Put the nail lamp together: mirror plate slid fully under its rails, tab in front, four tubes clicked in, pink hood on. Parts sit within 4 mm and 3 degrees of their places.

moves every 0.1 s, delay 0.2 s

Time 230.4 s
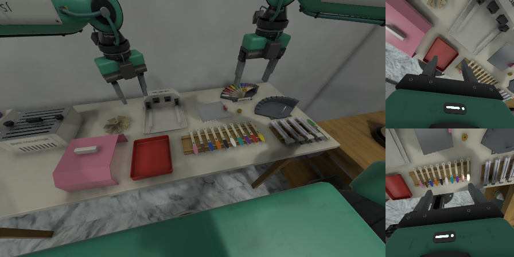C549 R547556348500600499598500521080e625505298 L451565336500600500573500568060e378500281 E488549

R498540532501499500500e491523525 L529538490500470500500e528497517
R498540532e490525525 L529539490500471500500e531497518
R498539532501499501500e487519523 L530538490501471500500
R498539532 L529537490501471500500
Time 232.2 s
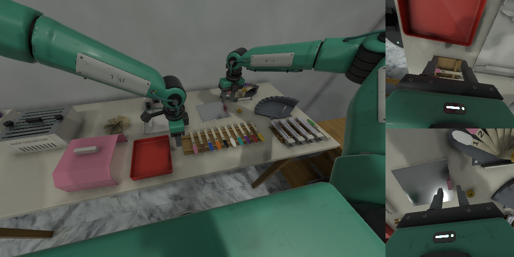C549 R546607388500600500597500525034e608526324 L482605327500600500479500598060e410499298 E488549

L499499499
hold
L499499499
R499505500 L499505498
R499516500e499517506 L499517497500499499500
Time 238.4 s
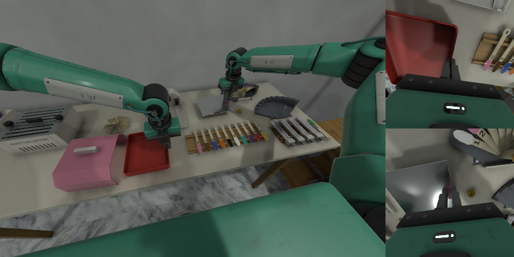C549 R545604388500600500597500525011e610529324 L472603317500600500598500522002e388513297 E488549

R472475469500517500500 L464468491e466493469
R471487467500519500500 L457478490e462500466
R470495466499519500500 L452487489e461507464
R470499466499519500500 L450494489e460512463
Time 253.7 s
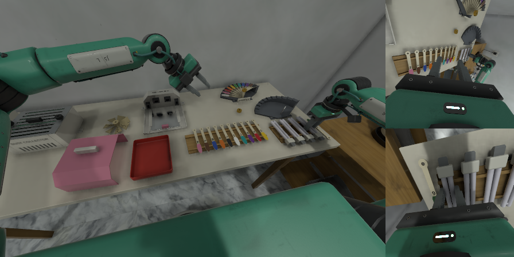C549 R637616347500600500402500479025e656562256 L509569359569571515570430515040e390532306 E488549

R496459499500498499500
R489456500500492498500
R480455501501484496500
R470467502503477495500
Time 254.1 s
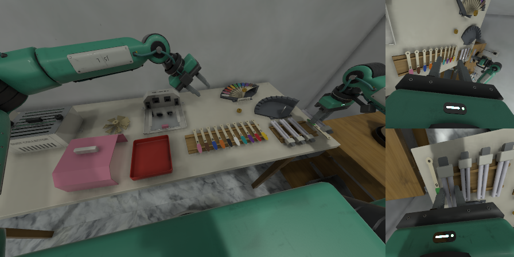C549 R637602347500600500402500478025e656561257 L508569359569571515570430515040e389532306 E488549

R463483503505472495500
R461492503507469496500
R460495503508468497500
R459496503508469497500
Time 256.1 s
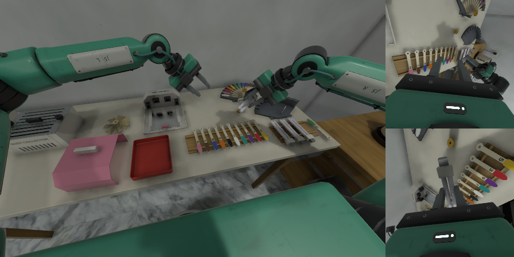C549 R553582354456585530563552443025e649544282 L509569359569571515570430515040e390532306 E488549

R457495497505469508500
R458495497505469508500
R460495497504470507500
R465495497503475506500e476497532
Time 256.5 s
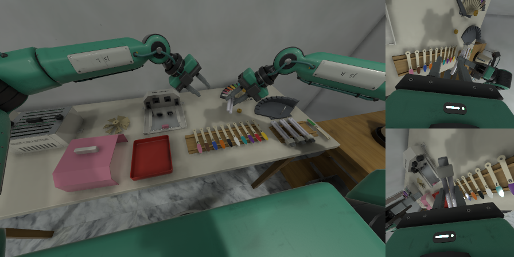C549 R534581354437577509575563479025e642539294 L509569359569571515570430515040e390532306 E488549

R473496497503480505500e480499525
R485497497502489503500e487500515
R495499498501496501500e495501506
Re498500502
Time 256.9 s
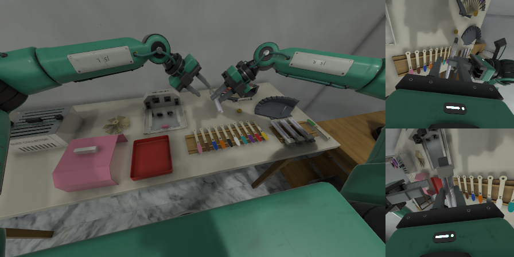C549 R520579353431571488570570511025e633538307 L509569359569571515570430515040e390532306 E488549

hold
hold
L502503508499500500500
L506506516499501500500
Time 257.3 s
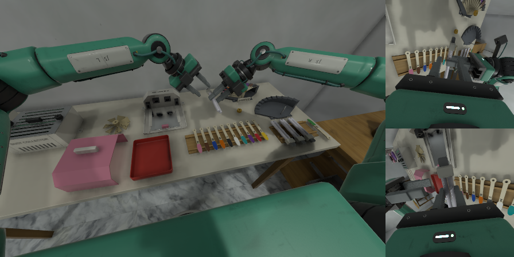C549 R518579353431571486569571514025e632538308 L509569359569571515570430515040e390532306 E488549

L510510514
L511512509
L513513504500500500500
L513514502
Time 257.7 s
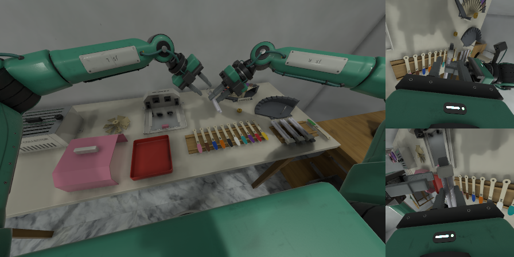C549 R518579353431571486569571514025e632538308 L511572364569571513570430515040e394535308 E488549

L511511501
L507507501
hold
L500500498
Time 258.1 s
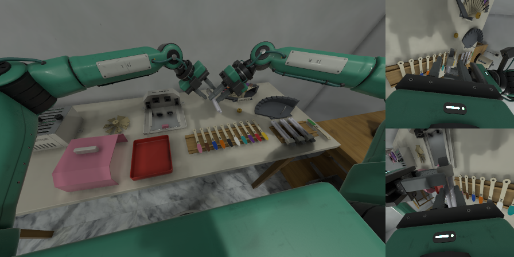C549 R518579353431571486569571514025e632538308 L517578366569572513570430515040e399538311 E488549

hold
L499499499500500500460
L500499499
hold
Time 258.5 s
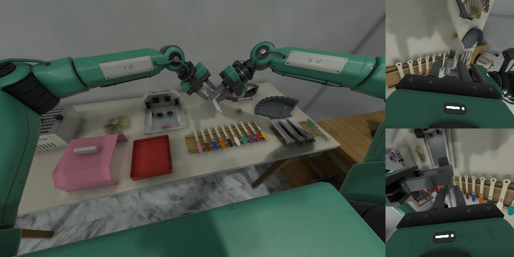C549 R518579353431571486569571514025e632538308 L518578366569572513570430515040e400538312 E488549

hold
hold
hold
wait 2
R498499499500500500515
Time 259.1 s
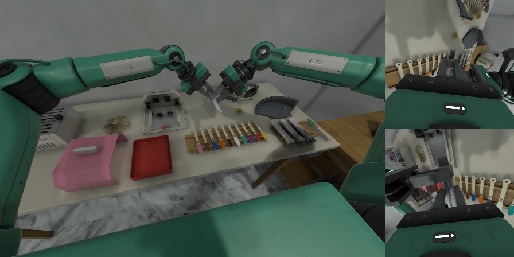C549 R519579353431571486569571514025e632538308 L518578366569572513570430515016e400538312 E488549

hold
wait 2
R500499498 L499499499
hold
R506493500
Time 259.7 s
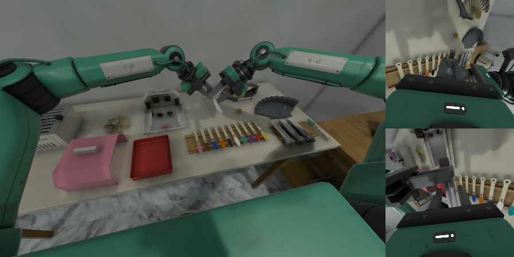C549 R518579353431570486569571514040e632538308 L518579366569572513570430515016e400538312 E488549

R516483503500501500500
R527478504499507498500 L494500501500500503500
R535481503498516496500 L485503504499500508500
R537490501497523494500 L476505506498500512500e506486500
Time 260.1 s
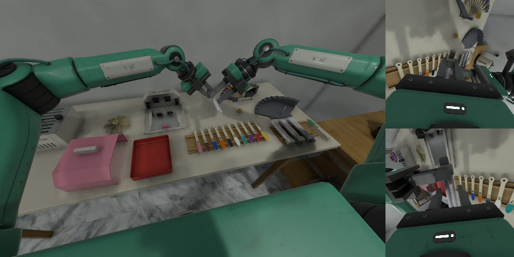C549 R522576354431571486569571513040e634538306 L518579366569572513570430515016e400538312 E488549

R533499499497528493500 L470507509497500516500
R530505499497530493500 L467508510496499518500
R530507498496531493500 L466508510496499518500
R530507498496531492500e511503479 L467507510497500518500
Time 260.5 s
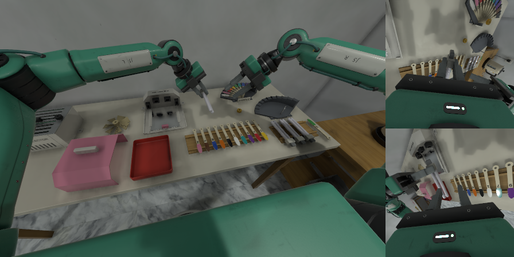C549 R536571355435576505575565488040e642539293 L509581369556582511581443517016e401533311 E488549

R530507497496531492500 L466507510497500518500
R531506497495531493497 L465508510497499519500
R531507496495531493500 L466510510497499519500
R531507496495531494500 L468518510497500518500
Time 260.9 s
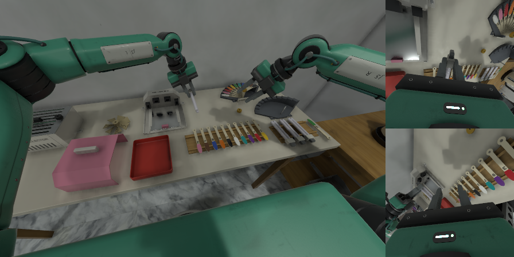C549 R550575354451583527567556451040e648541283 L495585374532595506592467520016e405528311 E488549

R531507495494531495500 L470529509497500516500
R531507495493531496500 L477534507498500512500
R531506494493531497500 L488532503499500506500e509513506
R531506493492532498500 L495523500e505509504
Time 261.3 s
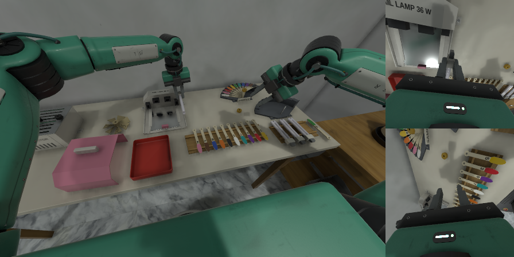C549 R563578353474589537541545421037e650545278 L481593379506600502598493521016e411527313 E488549

R530506492492531499500 L498510499e503504502
R530507492492531500500 L499501498500500500500e503503502
R530507492492531501500 L500498498
R529506492492531502500
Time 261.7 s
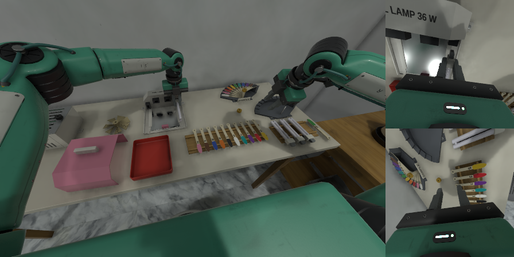C549 R577582350493594534501535406037e652547275 L478604380501600501598499521016e413530314 E488549

R528506492492531502500
R528506491492531502500
R528506491492531502500
R528507492492531502500
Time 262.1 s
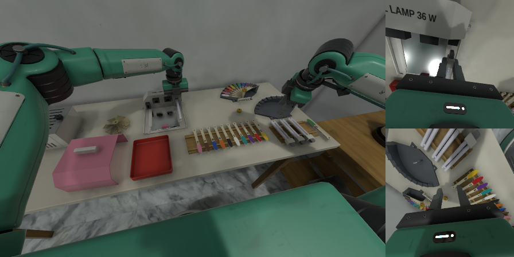C549 R590585347504597523457523413037e653550272 L478603380501600500598499521016e413531314 E488549

R527509492492530503500
R526517492494530504500
R526529492495530505500
R523534493497527505500
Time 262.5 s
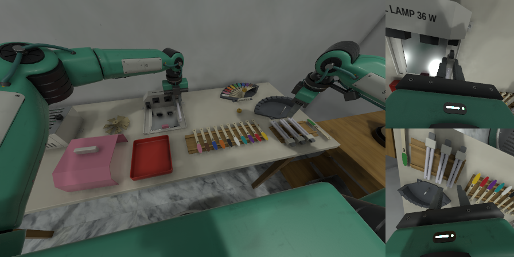C549 R602589344507599508421511439037e654552269 L478603380501600500598499521016e413531314 E488549

R518532494498522505500e502514484
R511522496499515503500e501511489
R504509498
L499499499
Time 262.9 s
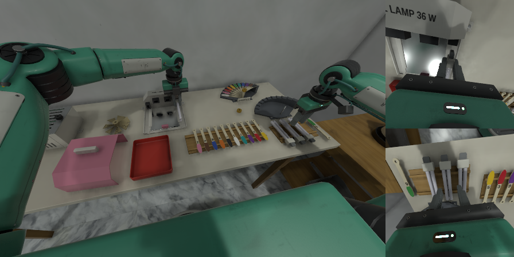C549 R612602341501600500403501474037e655558261 L478603380501600500598499521016e413531314 E488549

hold
hold
R501508500 L499507499
R501517501 L498514500499499501500
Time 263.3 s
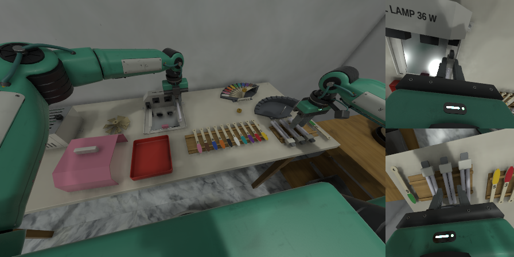C549 R613605341500600500402500480037e656560260 L478603380501600500598499521016e413531314 E488549

R500520501501500501500 L498516500
R500518499 L499512501
R500513498 L498506502
R499508499500500500483 L498501505
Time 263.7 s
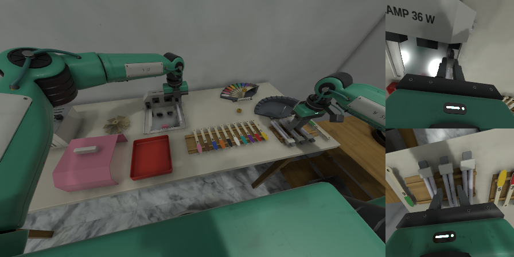C549 R614611342500600500402500480037e656560259 L477608380500600499598500522016e414534315 E488549

R499504499 L497499508
L497499509
hold
hold
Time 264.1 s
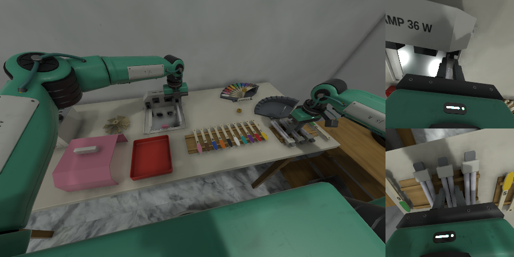C549 R614615342499600500402499480025e656560259 L477610383500600499598500522016e415536316 E488549

R499500499500500500493
hold
R499500499500500500504
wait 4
L498500504
L497500509
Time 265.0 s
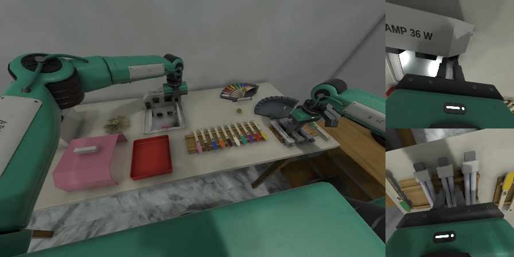C549 R614615342499600500402499480025e656560259 L476610384500600500598500522016e416536316 E488549

L497500511
L496500513
L496501513
L496501512
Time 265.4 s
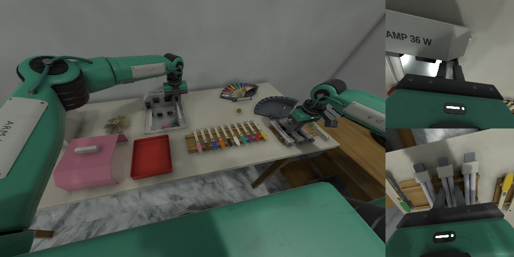C549 R614616342499600500402499480025e656560260 L476610387500600498598501522016e418538318 E488549

L497501507
L498501502
L499501498
L500501497
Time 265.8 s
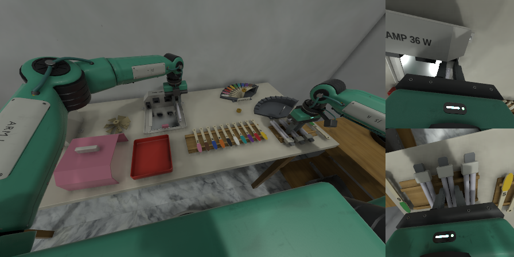C549 R614616342499600500402499480025e656560261 L476610387500600498598501521016e419538318 E488549

L500501497
hold
hold
hold
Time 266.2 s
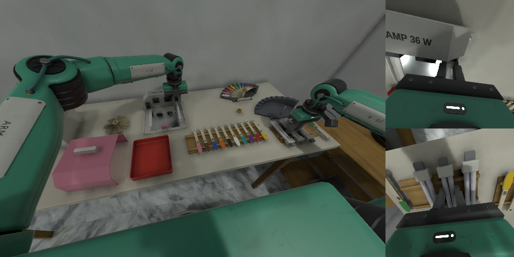C549 R614615342499600500402499480025e656560259 L476610386500600498598500522016e417537316 E488549

hold
R500487498 L499501498
R500473498 L499501499501500501511
R498462499501499499500
R495458500500497499500
R487456500500492498500
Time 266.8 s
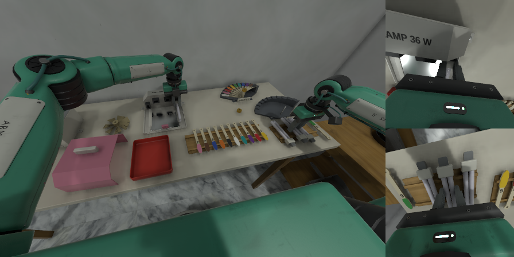C549 R614610341499600500402499480025e656560259 L476610386500600498598501521017e417537316 E488549

R477457501502486497500 L499496499
R464469503504478496500 L499483499
R454482505506471496500 L499467499
R450491505507469496500 L499456499
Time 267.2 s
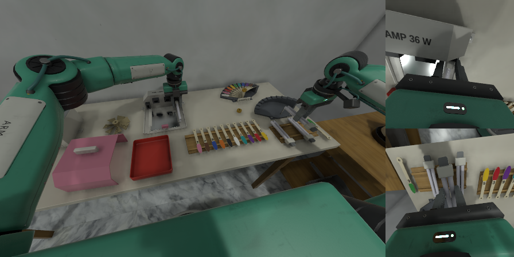C549 R609592342502600502405503469025e655556264 L476610386499600499598501522027e417537316 E488549

R450495505508469496500e491477525 L498454497501500499513e500477494
R449496506508469496500 L494460490502500493500
R448494506508469496500 L487469482503500486500
R446496505508468496500 L482477478504500482500
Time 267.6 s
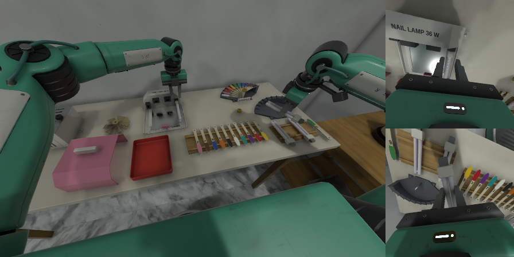C549 R589588345506599513428513432025e652547275 L476594385500600500598500522027e417528314 E488549

R447495505508468497500 L482481477504500481500
R449495505508469497500 L484483476504500481500
R449496505508469497500e479479529 L484483476504500481500
R447496505508469498500e478480528 L483483476504500481500
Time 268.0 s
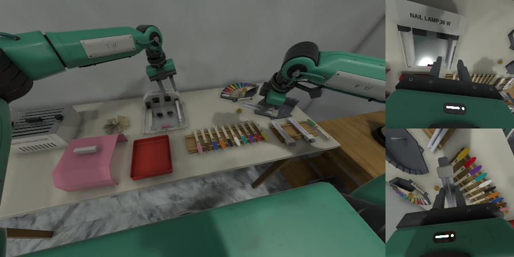C549 R567586348502596527468526409025e646537287 L470583377523597505595477521040e395525306 E488549

R446495505508469499500e477483527 L482482476504500481500
R445495504508468501500e476488526 L482482476504500481500
R445495504507468503500e478492524 L483482477504501482500
R445495503506469505500e479496523 L486485480503501484500
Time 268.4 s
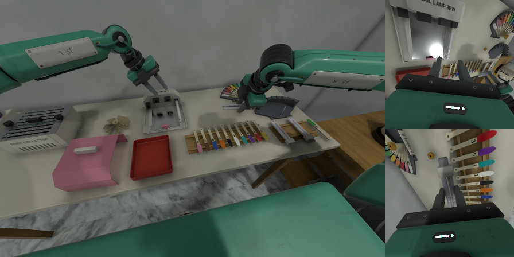C549 R544584351491593536513537408025e636529300 L463576368549587511585450519040e372531294 E488549

R445495503506469506500e479500523 L489488484502500487500
R446495502505469507500e480502522 L494493491501500493500
R446495502505468508500e479504522
R447494502505469509500e476506523
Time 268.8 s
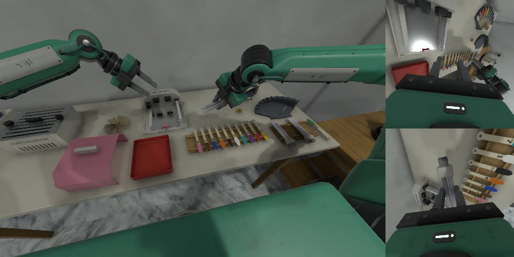C549 R521583353469588536550547428025e627526310 L457569360568572515570431516040e359539282 E488549

R447494501504469509500e474510525
R447494500504469508500e470514527
R447494500505469508500e467519528
R449494500505469508500e463523528
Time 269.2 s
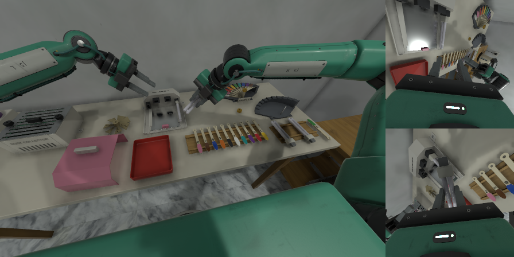C549 R498581354445581521571558460025e617528320 L457569359569571515569429515040e358540281 E488549

R451495500504470508500e461526527
R459496499504475507500
R469496499504481506500
R483497498502489503500
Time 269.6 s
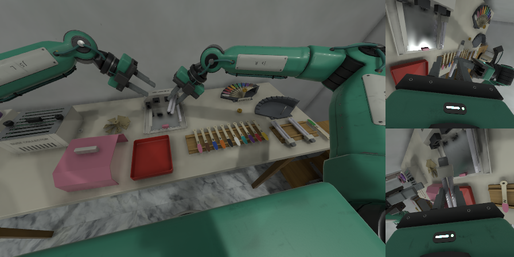C549 R475579354433574497574567499025e601537332 L457569359569571515569429515040e358540281 E488549

R495498498
hold
hold
L500499499
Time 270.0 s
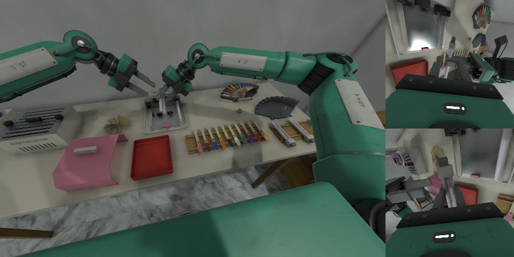C549 R467578354431571486569571514025e594542336 L457569359569571515569429515040e358540281 E488549

hold
R501500500
R502500500
hold
hold
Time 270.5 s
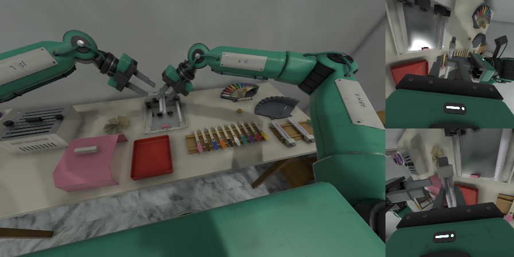C549 R467578354431571486569571514025e594542336 L457569359569571515569429515040e358540281 E488549

hold
L505505511501500500500
L510510521
L514514520e516504519
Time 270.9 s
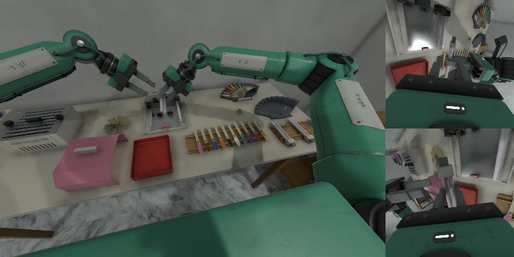C549 R467579354431571486569571514025e594542336 L457569359569571515569429515040e358540281 E488549

L515514513
L515513506501500500500
L514513502
L511511501
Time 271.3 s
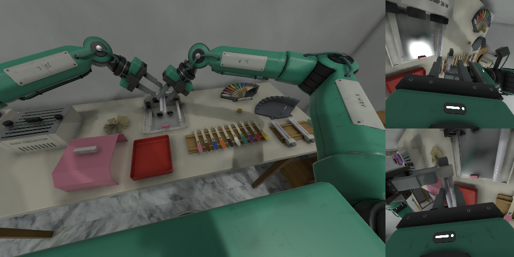C549 R467578354431571486569571514025e594542336 L462575367569571515569429515040e363541287 E488549

L508507501
L504503500
hold
L500499499
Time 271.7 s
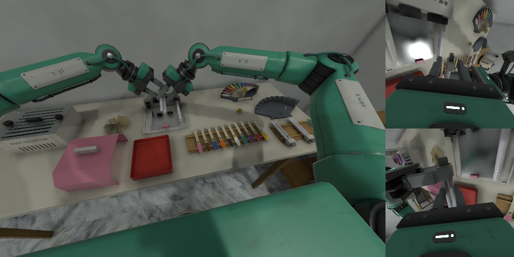C549 R467578354431571486569571514025e594542336 L467579368569571516569429514040e366543291 E488549

L500499499500500500460
L501499499
hold
hold
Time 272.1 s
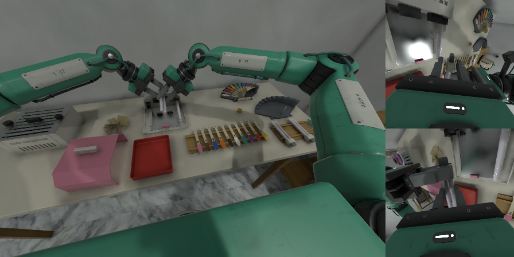C549 R467578354431571486569571514025e594542336 L467580368569571516569429514023e366543291 E488549

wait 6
L501499499
hold
hold
R500499498500500500515
hold
hold
hold
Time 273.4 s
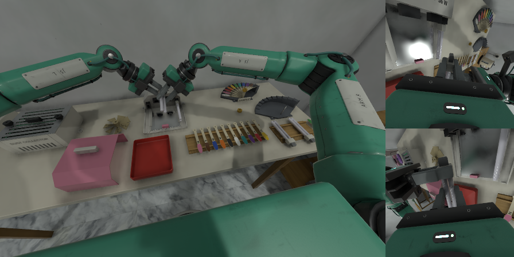C549 R467578354431571486569571514025e594542336 L467579368569571515569429514016e366543291 E488549

hold
hold
R506494500
R517484503
R529478504500504499500e523490489 L497500500500500503500
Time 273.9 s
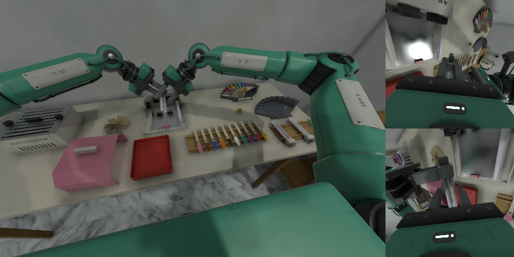C549 R467578354431571486569571514040e594542336 L467580368569571516569429514016e366543291 E488549

R539480502499510498500e531485483 L492503500498500509500
R546488500498518496500e540484476 L486505501497500513500
R551498498497525494500e541485472 L483507501496500516500
R552505496496529493500e540485469 L480506502496500518500
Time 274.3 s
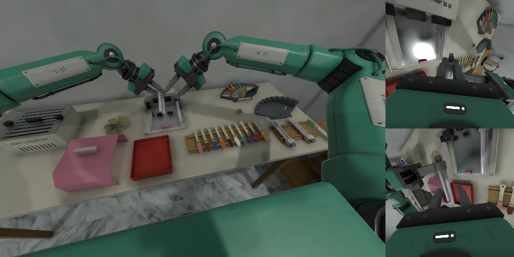C549 R481571355431572493572569505040e604538331 L465581368563576514575435515016e367541291 E488549

R552507496495530493500e536487469 L479506502496499518500
R552508495495530493500e531490470 L479507502496499518500
R553508495495530492500 L479508502497500518500
R553507495496530492503 L479510501496500518500
